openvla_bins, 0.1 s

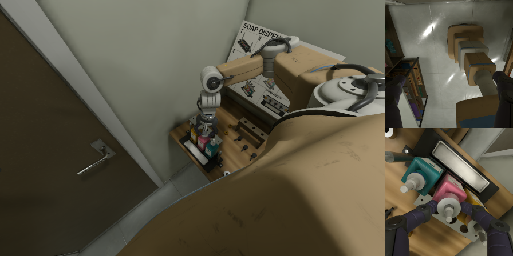R 63 31 693, 0 57 82, -97 -20 14, 30, tips 0 -23 146, 0 23 146. L -381 106 191, 11 68 73, 77 -53 37, 126, tips 0 75 146, 0 -74 147. Base. Head -40 55. Camera 1581, 0 -57 -82

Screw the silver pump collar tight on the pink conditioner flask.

128 128 127 128 103 92 69 128 128 128 128 128 128 128 128 128 128 128 128 255 128 128 128 128 128 128 128 128 128 128 128
